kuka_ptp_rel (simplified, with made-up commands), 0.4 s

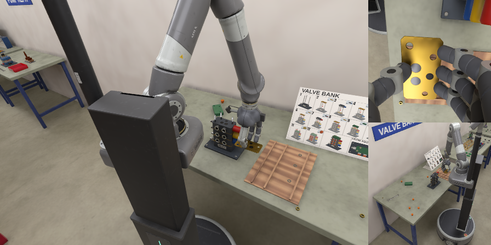R joints 33 24 -11 140 11 19 -52, 309 -240 192, 1 -1 -100, 98 -19 1, 34, tips 0 -38 176, 30 19 179, 0 19 177, -30 18 179. Torso joints 937. Base. Camera -457 -360 860, 71 40 -59, 41 -90 -12

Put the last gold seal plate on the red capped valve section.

PTP_REL {A1 -16.97, A2 -8.78, A3 -5.57, A4 -0.78, A5 -8.65, A6 10.94, A7 15.25}
GRIP(19.1)
